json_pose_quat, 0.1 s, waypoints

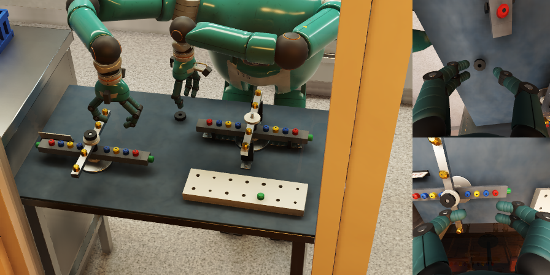R 548 -326 153, 0 -1 -100, 1 100 -1, 47, tips 0 -33 130, 12 31 131, -12 31 131. L 337 -188 91, 0 -3 -100, 96 -27 1, 41, tips 0 30 146, 12 -29 147, -12 -28 147. Base. Camera 1830 212 1303, -73 -17 -66, -19 98 -4
{"right": {"position": [0.548, -0.326, 0.153], "rotation": [0.002, 0.007, 1.000, -0.006], "gripper": 0.047, "thumb": [0.000, -0.033, 0.130], "index": [0.012, 0.031, 0.131], "middle": [-0.012, 0.031, 0.131]}, "left": {"position": [0.337, -0.188, 0.091], "rotation": [0.012, 0.797, 0.604, -0.009], "gripper": 0.041, "thumb": [0.000, 0.030, 0.146], "index": [0.012, -0.029, 0.147], "middle": [-0.012, -0.028, 0.147]}, "base": [0.000, 0.000, 0.000]}

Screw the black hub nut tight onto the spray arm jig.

{"right": {"position": [0.547, -0.325, 0.154], "rotation": [0.004, 0.007, 1.000, -0.008], "gripper": 0.046}, "left": {"position": [0.333, -0.208, 0.068], "rotation": [0.005, 0.797, 0.604, -0.002], "gripper": 0.042, "thumb": [0.000, 0.031, 0.146]}, "base": [0.000, 0.000, -0.001]}
